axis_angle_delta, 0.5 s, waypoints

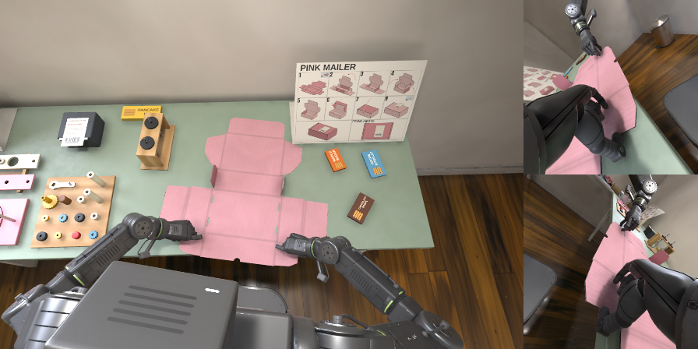R 306 -165 1, 2 8 -100, 19 98 8, 29, tips 13 10 91, 13 68 92, 5 37 62, -8 34 56, -18 33 50. L 314 174 0, 2 -8 -100, -15 98 -8, 29, tips 13 -10 91, 13 -68 91, 5 -36 62, -8 -34 56, -18 -33 50. Base. Camera 133 -88 1042, 39 4 -92, 10 -100 0

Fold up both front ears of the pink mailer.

right position: 0.1 1.7 4.0; rotation: 0.65 0.24 -0.72 0.6; gripper: 1.7; thumb: 0.0 0.2 -0.1; index: 0.0 0.0 0.0; middle: 0.0 0.0 0.0; little: 0.0 0.0 0.0
left position: -0.1 -1.9 4.0; rotation: -0.96 0.27 0.01 0.4; gripper: 1.7; thumb: 0.0 -0.1 -0.1; index: 0.0 0.0 0.0; middle: 0.0 0.0 0.0; ring: 0.0 0.0 -0.1; little: 0.0 0.1 0.0
base: 0.0 0.0 0.0
